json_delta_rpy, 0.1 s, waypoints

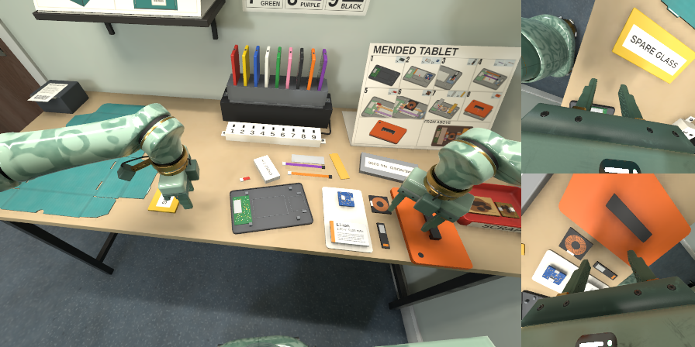R 379 -376 56, 0 -1 -100, -73 -68 1, 67. L 465 149 70, 1 -1 -100, 100 6 1, 40. Base. Head -4 52. Camera 154 -6 536, 62 -5 -78, -7 -100 0

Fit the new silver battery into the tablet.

{"right": {"position": {"x": -3.1, "y": 47.3, "z": 0.0}, "rotation": {"roll": 0.6, "pitch": -0.1, "yaw": -18.8}}, "left": {"position": {"x": -0.3, "y": -1.1, "z": 0.4}, "rotation": {"roll": -0.3, "pitch": 0.0, "yaw": 0.0}}, "base": {"forward": 0.2, "left": 0.6, "turn_left": 0.0}, "head": {"pan": 1.0, "tilt": 0.0}}
